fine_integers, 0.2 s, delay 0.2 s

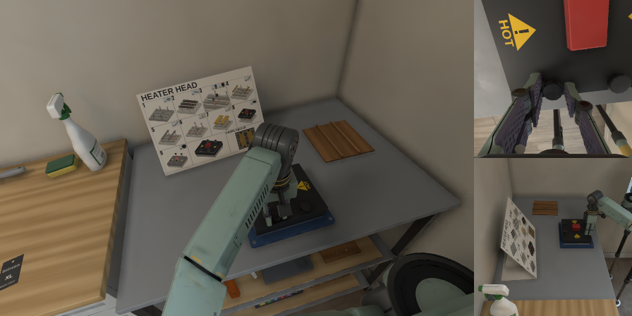R 514 113 930, 0 -1 -100, -13 -99 1, 30. Base. Camera 211 235 1459, 71 -10 -69, -25 -96 -11
51446,11279,93034,31291,-2077,-14,3019,0,0,0

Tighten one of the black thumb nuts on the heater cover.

51354,11304,93532,31359,249,-6,3365,11,2,-1
